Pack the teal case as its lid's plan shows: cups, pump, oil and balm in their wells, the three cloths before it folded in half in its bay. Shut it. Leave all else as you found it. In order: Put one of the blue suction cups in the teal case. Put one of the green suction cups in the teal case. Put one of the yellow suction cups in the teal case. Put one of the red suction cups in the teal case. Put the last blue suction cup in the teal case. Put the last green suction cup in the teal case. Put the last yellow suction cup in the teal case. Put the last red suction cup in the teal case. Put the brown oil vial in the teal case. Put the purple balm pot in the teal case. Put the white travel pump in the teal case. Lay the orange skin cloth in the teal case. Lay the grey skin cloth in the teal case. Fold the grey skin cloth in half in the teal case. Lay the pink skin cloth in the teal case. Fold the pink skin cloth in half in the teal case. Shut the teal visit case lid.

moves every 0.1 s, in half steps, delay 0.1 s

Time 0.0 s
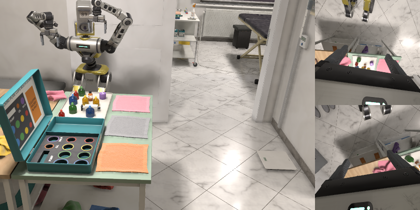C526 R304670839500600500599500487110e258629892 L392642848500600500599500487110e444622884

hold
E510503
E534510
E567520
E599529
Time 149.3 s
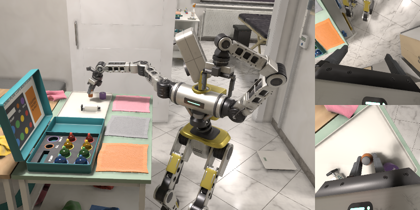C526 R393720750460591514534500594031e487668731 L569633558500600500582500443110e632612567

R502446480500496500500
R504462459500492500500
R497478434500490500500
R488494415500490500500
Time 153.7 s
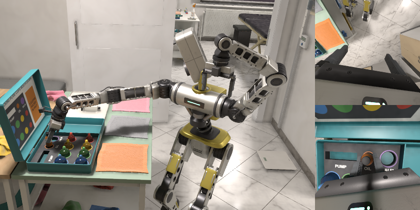C526 R370724593459591489474500596031e447682646 L569632558500600500582500443110e632612567

R500526500500500500500
R500524500
R500516500
R500510500
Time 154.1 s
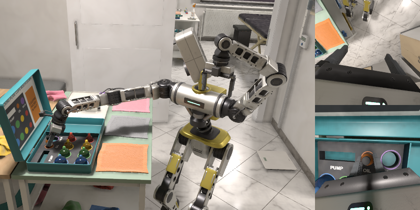C526 R370730593459591489473500596031e447684646 L569632558500600500582500443110e632612567

hold
hold
R500500500
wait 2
R500500500500500500506
hold
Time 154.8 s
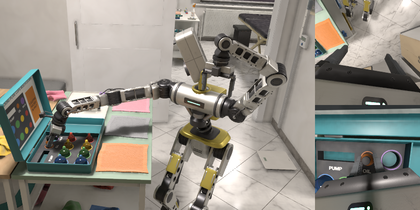C526 R370730593459591489473500596035e447684646 L569632558500600500582500443110e632612567

hold
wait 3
R500488500
R500474500
R500460500
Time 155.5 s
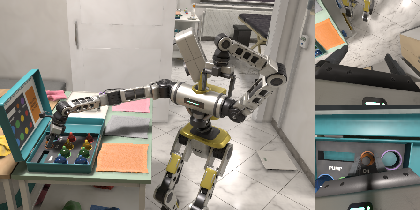C526 R370728593459591489473500596037e447683646 L569632558500600500582500443110e632612567

R500452500
R500448500
R500448504500500500523
R506452519500504500500
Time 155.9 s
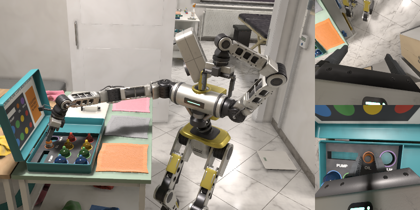C526 R370718593459591489473500596040e447678646 L569632558500600500582500443110e632612567

R510458539500508498500
R515476567500508498500
R522494586500508498500
R525504598500510498500
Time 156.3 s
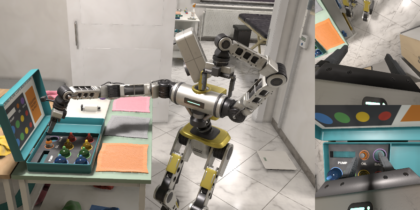C526 R372711601459591490477500597060e445678656 L569632558500600500582500443110e632612567

R525506598500510498500
R525506598500510498500
R525504598500510496500
R525504596500510496500
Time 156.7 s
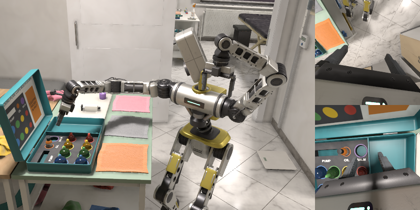C526 R378712625459591494486500599060e447679684 L569632558500600500582500443110e632612567

R525504596502510498500
R525504596502510498500
R525504598500510498500
R525504596500510498500
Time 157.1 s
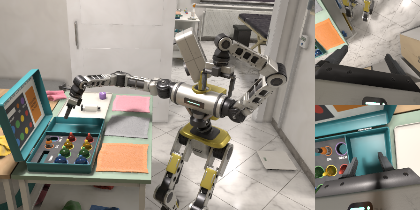C526 R384712646460592497493500600060e455673703 L569632558500600500582500443110e632612567

R525504596500508498500
R525504596500508498500e551466561
R525504598500510498500e552474555
R525502596500510498500
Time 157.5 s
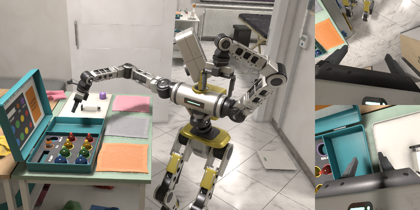C526 R389713668461592500500500600060e466666717 L569632558500600500582500443110e632612567

R525502596500510498500
R525504596500510498500
R525504596500510498500
R523502596500510498500e550490531
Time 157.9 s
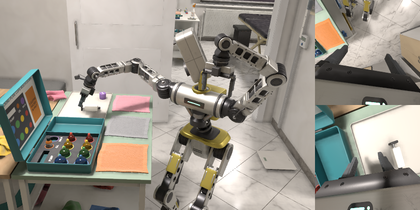C526 R395714689462593502508501600060e479660726 L569632558500600500582500443110e632612567

R525502598500510498500e549496529
R525504598502510498500e545496523
R525504596502510498500e547498521
R525504596500508498500
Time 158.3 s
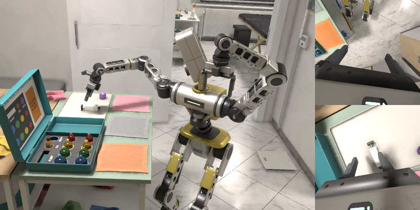C526 R400715710464593505515500599060e489660731 L569633558500600500582500443110e632612567

R525504596500510498500
R525502596500510498500
R525502596500510498500
R525504596502510498500e523510509
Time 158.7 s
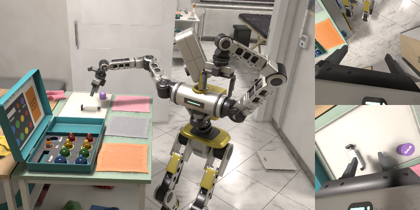C526 R406715731465594507522501597060e497660734 L569632558500600500582500443110e632612567

R525504596502510498500e519512508
R525504598500510498500e517512506
R522504592500510500500e511512505
R518510568500508500500e504512504
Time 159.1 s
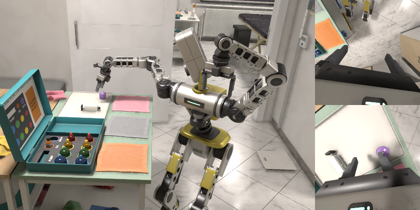C526 R411716752467594510530501595060e501663736 L569632558500600500582500443110e632612567

R511512543500506498500e500508500
R506510519502504498500e498504500
R500504504502502500500
R500500500
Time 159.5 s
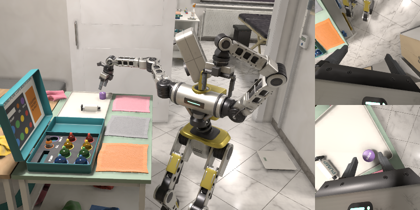C526 R413718760468594511533500594060e500664736 L569632558500600500582500443110e632612567

hold
hold
hold
R498520500
R498540500
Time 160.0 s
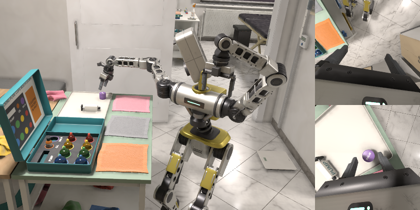C526 R413718761468594512534500594060e501664736 L569632558500600500582500443110e632612567

R498548500
R500546502
R500534500
R500520500
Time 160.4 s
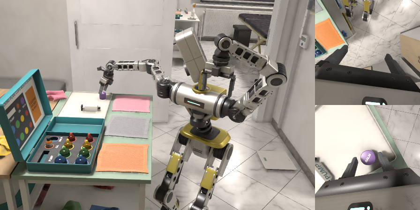C526 R413728761468594511534500594060e500668736 L569632558500600500582500443110e632612567

R500514500
R500512500
R500508500
hold
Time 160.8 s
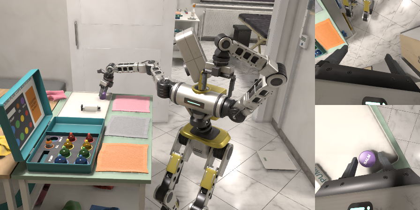C526 R413731761468594512534500594060e500669736 L569632558500600500582500443110e632612567

hold
R500498500500500500497
hold
R500500500500500500497
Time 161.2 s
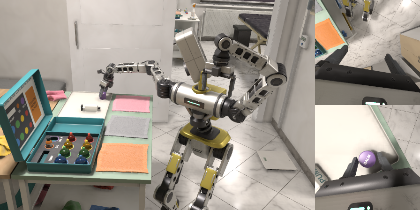C526 R413732761468594512533500594057e500669736 L569632558500600500582500443110e632612567

hold
R500500500500500500497
hold
R500500500500500500497
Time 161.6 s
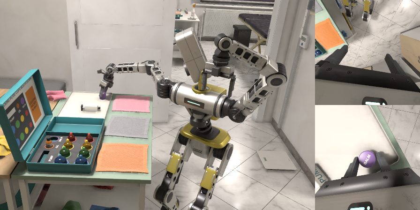C526 R413732761468594512534500594051e500669736 L569632558500600500582500443110e632612567

hold
R500500500500500500497
hold
R500500500500500500497
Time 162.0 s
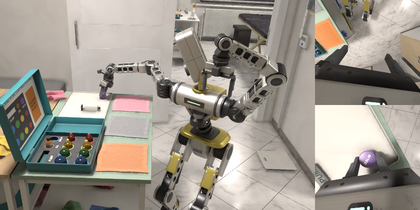C526 R413732761468594512534500594045e500669736 L569632558500600500582500443110e632612567

hold
R500500500500500500497
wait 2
R502488500
R502474500
R500454500
R500440500e504484500
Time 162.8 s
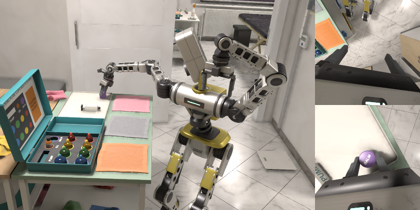C526 R413729761468594512534500594045e500668736 L569632558500600500582500443110e632612567

R500432500
R500434498
R500446482500498500500
R498460462500496500500
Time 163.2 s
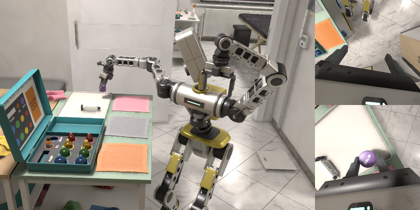C526 R413714760468594512533500594045e501662736 L569632558500600500582500443110e632612567

R487478433500494500500
R476494412500494500500
R471502401498494500500
R471502401498492500500e473494491
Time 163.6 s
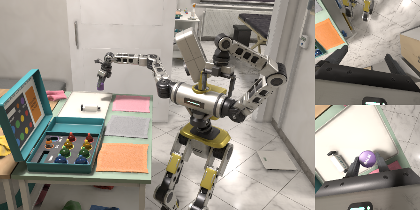C526 R410710747468594511530500595045e500658735 L569632558500600500582500443110e632612567

R471500401500492500500e469498489
R471500401500494500500e462498486
R471500401500494500500e460498484
R471500403500494500500
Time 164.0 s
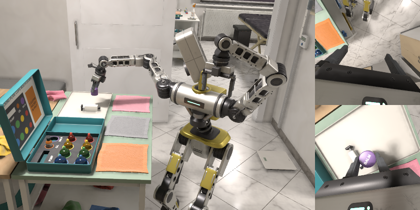C526 R403710723467594508525500597045e491657731 L569632558500600500582500443110e632612567

R471500403498494500500
R471502403500492500500
R471502401500492500500
R471500401500494500500e444518468
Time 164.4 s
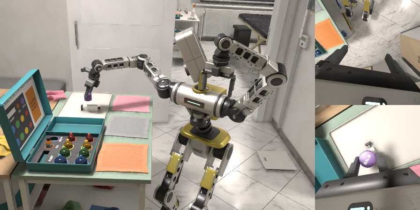C526 R398710704467594507520500598045e483657727 L569632558500600500582500443110e632612567

R471500403498494502500e442526464
R471500403498494502500
R471500403500494500500
R471500403500494500500
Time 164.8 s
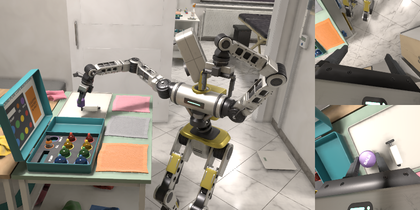C526 R391710679466594505515501599045e467663716 L569632558500600500582500443110e632612567

R471500403500492500500
R471500403500492500500
R471502401500494500500
R471500401500494502500
